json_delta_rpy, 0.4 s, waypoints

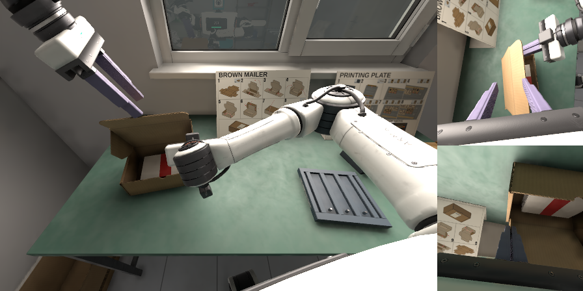R 524 -42 862, 82 -5 -57, 7 100 1, 2. L 542 86 1020, 15 -37 -92, -99 1 -16, 59. Base. Head -16 44. Camera 148 -22 1206, 69 -20 -69, -27 -96 0

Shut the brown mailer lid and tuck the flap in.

{"right": {"position": {"x": -2.5, "y": 7.2, "z": 0.3}, "rotation": {"roll": 0.7, "pitch": 0.2, "yaw": 2.0}, "grip": 0.00}, "left": {"position": {"x": -19.4, "y": -4.9, "z": -45.5}, "rotation": {"roll": -0.6, "pitch": 4.1, "yaw": 0.5}}, "base": {"forward": 0.1, "left": 0.0, "turn_left": 0.0}, "head": {"pan": 0.2, "tilt": 0.0}}
